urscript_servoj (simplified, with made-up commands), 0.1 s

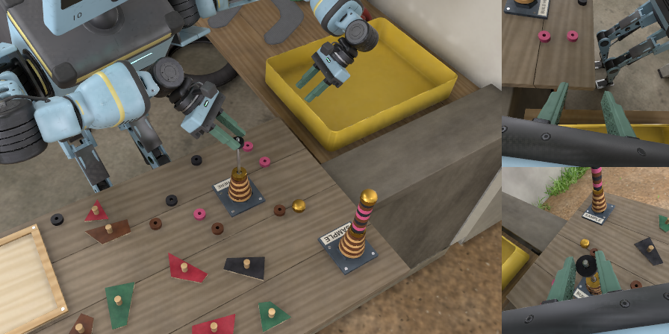R joints 147 17 -99 113 -117 62 79, 526 64 227, 67 38 -64, 50 -86 1, 28. L joints 143 73 -118 87 141 -92 80, 443 390 116, -27 -65 -71, -93 37 1, 48. Torso joints 356. Base. Camera 1081 -413 1033, -46 43 -78, 67 74 1
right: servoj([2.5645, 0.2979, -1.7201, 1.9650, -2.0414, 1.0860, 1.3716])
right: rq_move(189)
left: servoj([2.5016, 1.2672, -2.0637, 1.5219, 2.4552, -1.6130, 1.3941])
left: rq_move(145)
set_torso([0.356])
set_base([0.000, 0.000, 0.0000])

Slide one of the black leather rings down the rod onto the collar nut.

right: servoj([2.5560, 0.2844, -1.7198, 1.9303, -1.9881, 1.0836, 1.3316])
right: rq_move(212)
left: servoj([2.5008, 1.2665, -2.0639, 1.5201, 2.4557, -1.6133, 1.3927])
set_base([0.000, 0.000, 0.0001])
